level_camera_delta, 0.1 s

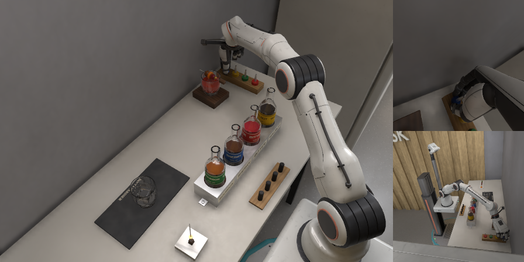R 105 867 1153, 0 100 0, 4 0 100, 18, tips 21 46 176, 33 84 178, 9 87 178, -14 57 90, -30 56 81. Base. Camera 916, -2 74 67, 100 3 0

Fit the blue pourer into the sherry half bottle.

R500497500500500500485t504535487i497484495m499484493r500500496l501501497
